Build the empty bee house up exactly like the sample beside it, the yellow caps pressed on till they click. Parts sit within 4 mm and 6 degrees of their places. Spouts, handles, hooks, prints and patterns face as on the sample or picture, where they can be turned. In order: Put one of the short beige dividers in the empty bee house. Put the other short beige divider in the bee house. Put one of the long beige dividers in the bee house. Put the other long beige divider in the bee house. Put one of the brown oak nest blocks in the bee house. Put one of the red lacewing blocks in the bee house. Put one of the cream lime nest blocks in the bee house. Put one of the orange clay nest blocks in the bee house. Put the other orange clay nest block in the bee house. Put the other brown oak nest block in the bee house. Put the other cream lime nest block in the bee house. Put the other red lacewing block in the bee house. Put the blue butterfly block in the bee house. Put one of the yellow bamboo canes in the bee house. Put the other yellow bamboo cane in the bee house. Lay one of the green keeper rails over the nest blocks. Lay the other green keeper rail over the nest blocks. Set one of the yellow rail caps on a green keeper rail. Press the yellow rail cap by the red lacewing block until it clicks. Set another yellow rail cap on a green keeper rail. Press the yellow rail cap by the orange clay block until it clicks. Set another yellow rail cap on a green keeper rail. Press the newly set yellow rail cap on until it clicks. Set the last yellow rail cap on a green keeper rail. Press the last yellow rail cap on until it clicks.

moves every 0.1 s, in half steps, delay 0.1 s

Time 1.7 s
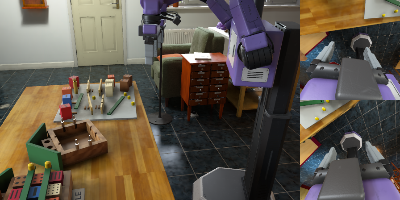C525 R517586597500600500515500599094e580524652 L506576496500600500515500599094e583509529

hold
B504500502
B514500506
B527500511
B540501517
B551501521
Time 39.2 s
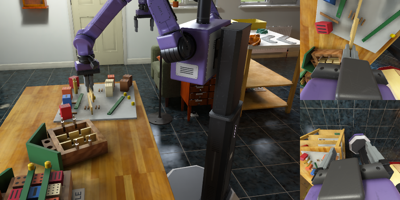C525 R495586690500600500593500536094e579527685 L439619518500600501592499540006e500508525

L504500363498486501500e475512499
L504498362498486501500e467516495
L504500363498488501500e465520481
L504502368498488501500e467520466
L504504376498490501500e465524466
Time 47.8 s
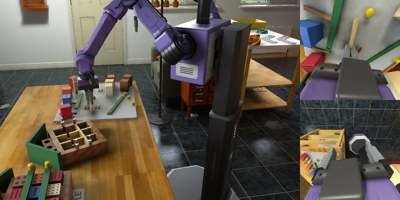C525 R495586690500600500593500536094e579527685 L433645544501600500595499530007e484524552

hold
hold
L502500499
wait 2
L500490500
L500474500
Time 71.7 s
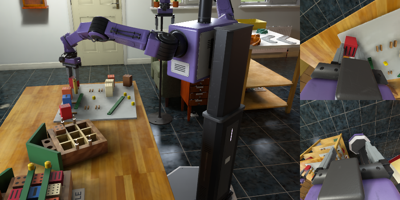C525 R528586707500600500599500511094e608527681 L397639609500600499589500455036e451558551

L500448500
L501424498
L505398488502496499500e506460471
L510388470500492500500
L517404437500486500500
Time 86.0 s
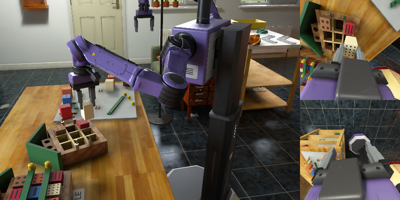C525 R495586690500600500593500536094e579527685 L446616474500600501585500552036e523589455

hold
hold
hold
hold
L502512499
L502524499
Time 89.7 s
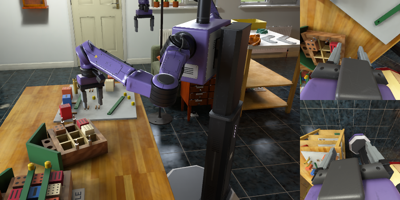C525 R495586690500600500593500536094e579527686 L447625505500600499589500546052e511587457

L504500644502514499500
L504500644502514499500
L504500644502514499500
L503502643502514499500
L503500643502514501500
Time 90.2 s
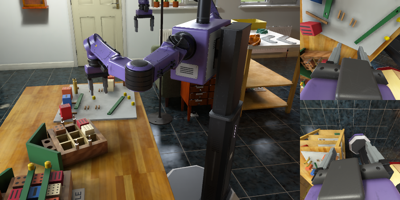C525 R495586690500600500593500536094e579527686 L448625535501600499593500537052e489575466

L503500643502514501500
L502500645502514501500
L502500645502514499500
L502500645502514499500e425452623
L502500645502514501500e436464626
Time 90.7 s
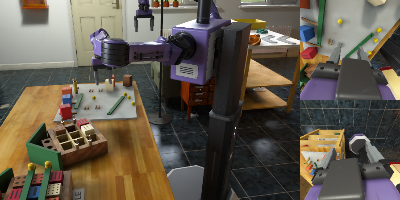C525 R495586690500600500593500536094e579527686 L448625566501600499596499528052e470561488

L502500645502514501500e446474632
L502500645502512501500e457478639
L502500643502512501500e468484636
L502502639502510501500e479492631
L500506625502508501500e489500620
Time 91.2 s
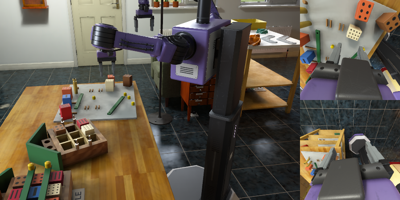C525 R495586690500600500593500536094e579527686 L449625596501600499598499519052e461556517

L501512604502506501500e496504601
L499514577e499510575
L500516550
L497514526502502501500
L497510511
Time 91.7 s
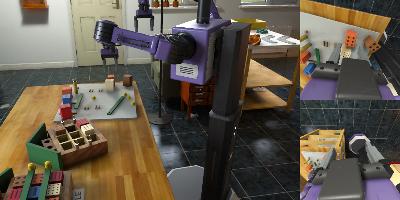C525 R495586690500600500593500536094e579527686 L449628614501600499599499515052e460558533

hold
hold
hold
L499512498
L499524498500498500500
L499540498
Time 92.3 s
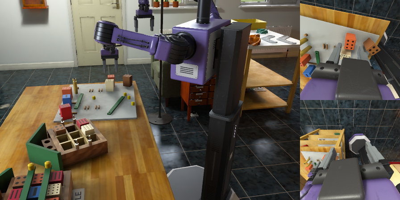C525 R495586690500600500593500536094e579527686 L449630615500600500599500515052e460559533

L498548501500498500500
L500544500
L500534500
L500520500
Le498512501
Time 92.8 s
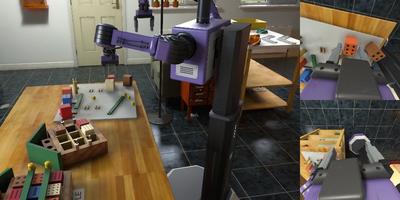C525 R495586690500600500593500536094e579527686 L449638615500600500599500516052e459562534

hold
L500500500501498502479
hold
L500500500500500500500
hold
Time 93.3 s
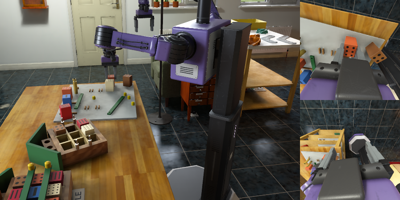C525 R495586690500600500593500536094e579527686 L449639615500600500599500517037e459563534

hold
hold
L500488500
L500474500
L499446498
L500422494
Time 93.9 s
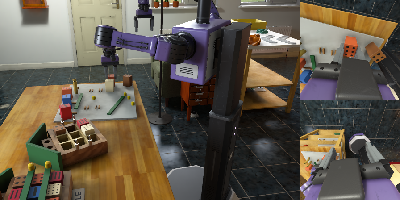C525 R495586690500600500593500536094e579527686 L449637615500600500599500516037e459561534

L502404472500498500500e507456465
L503398445500496500500e508456440
L504414412500494500500e509464408
L502434385498492501500e514476388
L504460368498492499500
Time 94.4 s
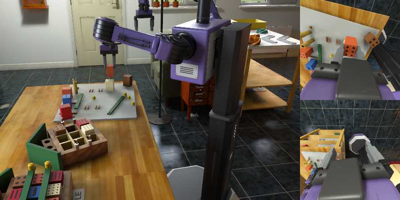C525 R495586690500600500593500536094e579527686 L449618605500600501598500518037e461553519

L504474362498490499500
L506486361498490499500
L506494361498490499500
L505498359499490498500
L505500359499488498500e562556374
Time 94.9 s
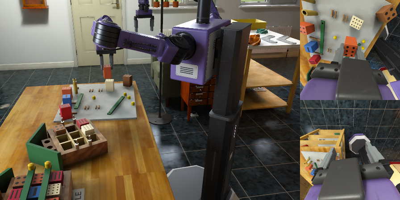C525 R495586690500600500593500536094e579527686 L450614576500600500597500525037e469555491

L505500359500488500500
L505500359498488501500
L505500359498488501500
L506500361498488499500
L506502361498488499500
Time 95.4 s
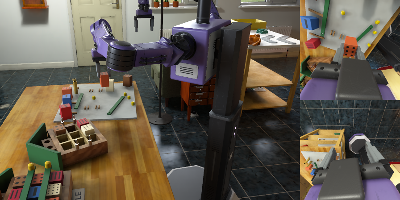C525 R495586690500600500593500536094e579527686 L451613546499600501594500533037e487572468

L505502359498488499500
L503502360498488499500
L503500358498488499500
L505500359498488499500
L505500357498488501500e595528477
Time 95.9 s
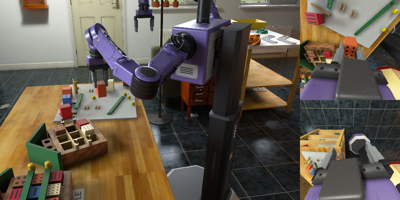C525 R495586690500600500593500536094e579527686 L452613517500600501591500541037e507589459

L505500357498488501500e595504477
L505500357498488501500e588488481
L505500357498488499500e579480484
L505500359498490499500e568482489
L504500363498492499500e559490494
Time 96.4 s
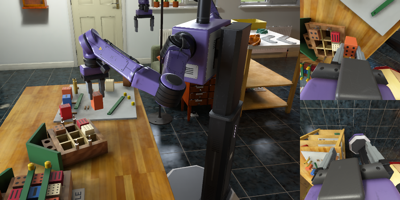C525 R495586690500600500593500536094e579527686 L453614487500600501587499549037e525588455

L504502370498492501500e545492497
L503508389e535494498
L503514410498496501500
L503516439
L502516462498498501500
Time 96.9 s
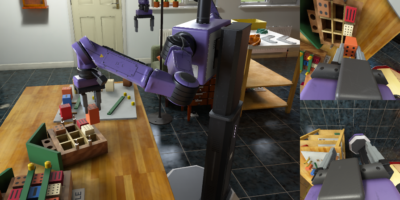C525 R495586690500600500593500536094e579527686 L453615464500600501585500552037e532588455

L501512483
hold
hold
hold
hold
hold
